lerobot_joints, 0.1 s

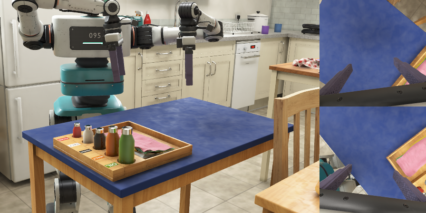R joints 121 7 -92 107 -64 76 27, 311 73 194, 5 14 -99, 94 -33 0, 128. L joints 107 66 -85 112 101 -108 -62, 401 329 192, 3 6 -100, 94 -33 1, 128. Torso joints 244. Base. Camera 1794 -221 480, -92 29 -26, 29 96 3
{"right_j1.pos": 120.7, "right_j2.pos": 7.5, "right_j3.pos": -92.5, "right_j4.pos": 106.7, "right_j5.pos": -64.0, "right_j6.pos": 75.7, "right_j7.pos": 26.9, "right_grip.pos": 100, "left_j1.pos": 107.0, "left_j2.pos": 65.7, "left_j3.pos": -85.2, "left_j4.pos": 111.7, "left_j5.pos": 100.9, "left_j6.pos": -107.5, "left_j7.pos": -61.8, "left_grip.pos": 100, "t1.pos": 243.6, "forward.pos": 0.0, "left.pos": 0.0, "turn_left.pos": 0.0}

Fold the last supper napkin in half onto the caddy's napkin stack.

{"right_j1.pos": 120.7, "right_j2.pos": 6.9, "right_j3.pos": -92.3, "right_j4.pos": 106.5, "right_j5.pos": -63.8, "right_j6.pos": 76.0, "right_j7.pos": 26.5, "right_grip.pos": 100, "left_j1.pos": 107.0, "left_j2.pos": 66.5, "left_j3.pos": -85.0, "left_j4.pos": 112.0, "left_j5.pos": 101.6, "left_j6.pos": -108.0, "left_j7.pos": -61.5, "left_grip.pos": 100, "t1.pos": 243.6, "forward.pos": -0.3, "left.pos": 0.1, "turn_left.pos": 0.0}
